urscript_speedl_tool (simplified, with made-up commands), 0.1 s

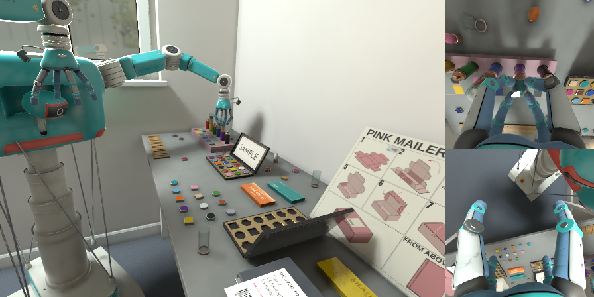R -430 95 651, 0 100 0, 63 0 78, 126, tips 0 -73 123, 72 0 123, 0 72 123, -72 0 123. L 13 274 1204, 0 100 -1, 94 0 -33, 26, tips 0 20 122, 19 0 123, 0 -19 123, -20 0 123. Base. Camera 402, 1 33 94, 100 -4 0

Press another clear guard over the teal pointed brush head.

right: speedl(in_tool([0.000, 0.000, 0.000, 0.00, 0.00, 0.00]), a=5)
right: rq_move(0)
right: set_thumb([0.000, 0.000, 0.000])
right: set_index([0.000, 0.000, 0.000])
right: set_middle([0.000, 0.000, 0.000])
right: set_ring([0.000, 0.000, 0.000])
left: speedl(in_tool([0.000, 0.000, 0.000, 0.00, 0.00, 0.00]), a=5)
left: rq_move(175)
left: set_thumb([0.000, 0.033, 0.004])
left: set_index([0.031, 0.000, 0.003])
left: set_middle([0.000, -0.031, 0.003])
left: set_ring([-0.026, 0.000, 0.003])
set_base([0.000, 0.000, 0.00])
